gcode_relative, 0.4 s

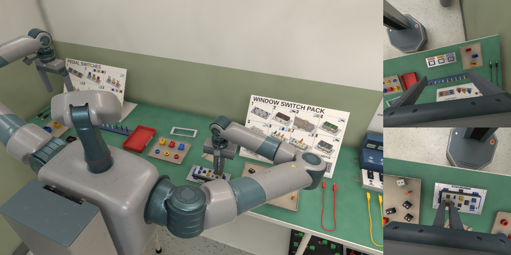R 489 -182 47, 0 0 -100, -6 100 0, 11. L 436 588 300, 0 0 -100, 0 100 0, 128. Base. Camera -295 -442 992, 69 34 -64, 42 -91 -3

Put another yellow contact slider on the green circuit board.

T1 G91 G1 X-0.5 Y0.3 Z-1.3 A0.0 B0.0 C0.2 S5.9
